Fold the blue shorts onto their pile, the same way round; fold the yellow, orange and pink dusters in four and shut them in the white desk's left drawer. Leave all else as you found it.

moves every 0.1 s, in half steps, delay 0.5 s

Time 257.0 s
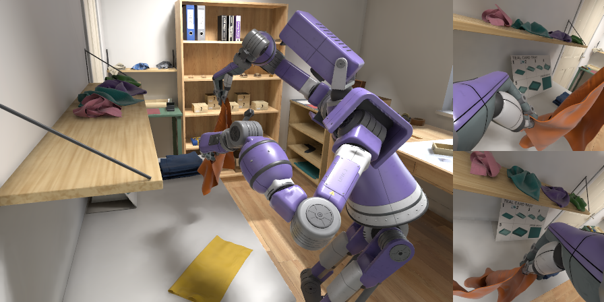C520 R497558529497600495411500545000t514546625i522551626m504550626r488546622e543526592 L490591495507570571598508482000t510460625i521456623m503451626r487453622e548597402

R524536491497496501500 L504492470475510504500
R523534492497496501500 L504492472476510505500
R524536491497496501500 L504492472476510505500
R524538491497498501500 L505492475476508505500
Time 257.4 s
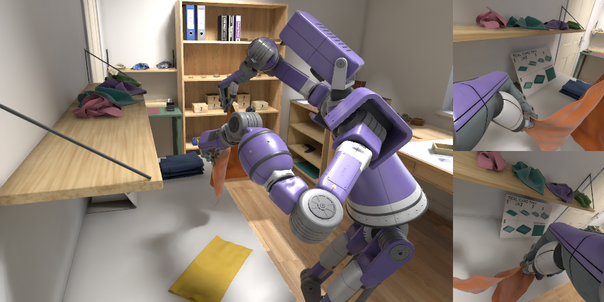C520 R502565528496600493409500542000t514546625i522551626m504550626r488546622e544528594 L491590488508581558596508475000t510460625i521456623m503451626r487453622e547591400

R523538488497498501500 L505492475475508504500
R523540488497496501500 L505490475474510506500
R524540486497496501500 L504490477475510504500
R522540485497496501500e491510492 L506488478476508505500
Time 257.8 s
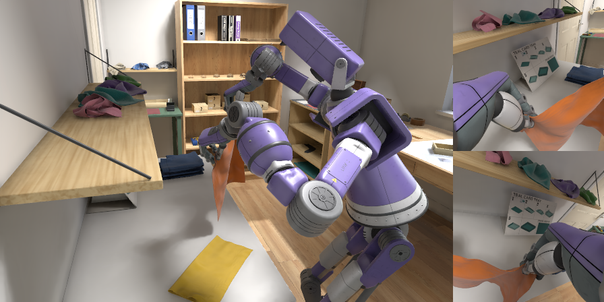C520 R507572526496599491408500539000t514546625i522551626m504550626r488546622e543531596 L492589482509590542594506467000t510460625i521456623m503450626r487453622e545586398

R521538484497496501500 L507490481476508505500
R512524491 L504492486
R506510497 L500498496493502500500
hold
